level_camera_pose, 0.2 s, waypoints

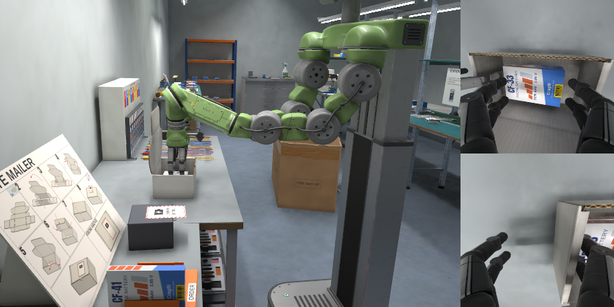R -193 438 1434, -7 100 3, 6 3 -100, 96, tips 18 -56 147, 18 56 147, -18 56 147, -18 -56 147. L -175 390 1273, -1 98 21, 5 21 -98, 99, tips 19 58 146, 18 -58 146, -18 -58 147, -18 58 147. Base. Camera 478, 1 26 97, 100 -3 0
R452610608493600503506503400096t500500500i500500500m500500500r500500500 L456597568499598521505521402099t500500500i500500500m500500500r500500500 B500500500

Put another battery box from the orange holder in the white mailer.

Rm500501500 L456596568499598521505521402093t500496500i500506500m500505500r500494500
